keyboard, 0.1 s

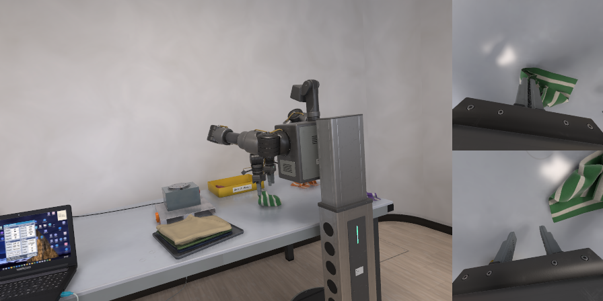R 258 456 1737, 0 100 0, -48 0 -88, 49. L 152 457 1533, 0 100 0, 33 0 94, 3. Base. Camera 545, -1 12 99, 99 11 0

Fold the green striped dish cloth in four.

R> a5 f2 s1 q3 L> s1 x3
